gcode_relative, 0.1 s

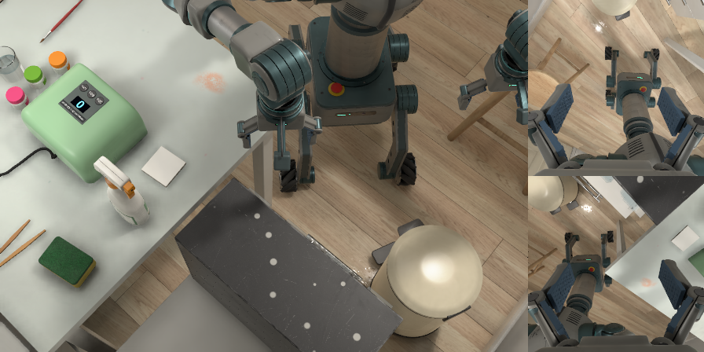R 569 -261 1040, 0 0 -100, 0 -100 0, 96. L 477 141 960, 0 0 -100, 0 -100 0, 96. Base. Camera 1041 -306 2012, -39 2 -92, 6 100 -1

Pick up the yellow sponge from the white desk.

T1 G91 G1 X0.4 Y-0.3 Z-0.4
T2 G91 G1 X0.2 Y-0.4 Z-0.3
